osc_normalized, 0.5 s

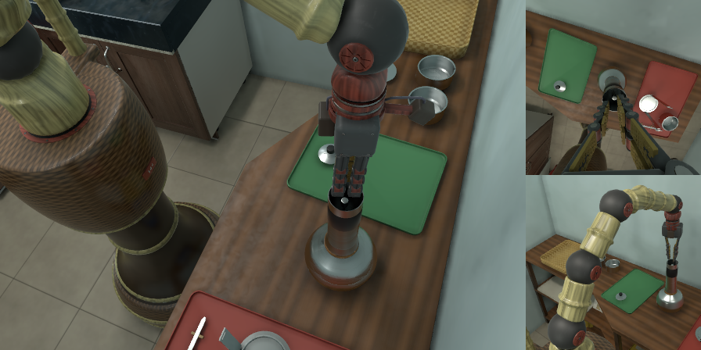R 719 -83 359, -2 -4 -100, 23 -97 4, 17. Base. Camera 766 -427 930, -27 47 -84, 94 31 -13

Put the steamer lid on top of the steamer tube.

[-0.181, 0.548, 0.057, 0.079, -0.153, 0.163, 0.64, 0.000, 0.000, 0.000]
